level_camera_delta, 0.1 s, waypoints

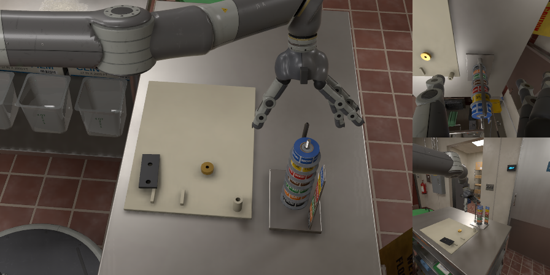R 220 957 817, 6 94 -34, 100 -8 -4, 152, tips 0 -93 176, 30 125 157, 0 90 178, -30 125 157. Base. Camera 1137, 1 78 62, 100 -1 0

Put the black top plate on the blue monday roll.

R420390510516576490468t500519500i500500500m500477500r500500500 B500500500
